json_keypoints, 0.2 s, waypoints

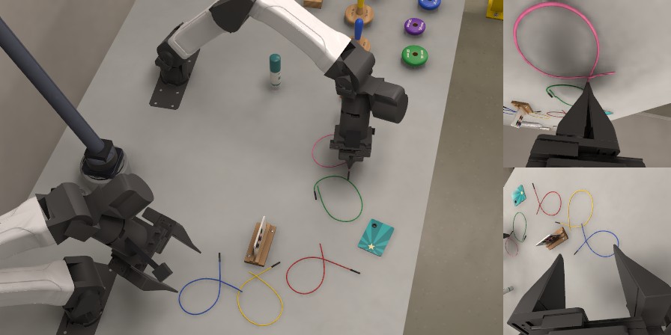R 253 -241 135, 53 14 -84, -32 -88 -35, 75. L 494 122 17, 4 -44 -90, 100 8 0, 0. Camera 544 -771 1278, -16 55 -82, 97 23 -4
{"right": {"points": [189.8, -258.0, 235.8, 268.3, -199.3, 151.9, 237.8, -282.9, 118.7]}, "left": {"points": [489.7, 174.8, 124.8, 504.4, 123.3, 17.0, 484.4, 121.6, 16.9]}}

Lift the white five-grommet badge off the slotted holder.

{"right": {"points": [189.7, -258.1, 235.9, 268.2, -199.3, 152.0, 237.8, -282.9, 118.7]}, "left": {"points": [436.2, 148.8, 143.7, 451.3, 96.9, 36.1, 431.3, 95.3, 35.9]}}
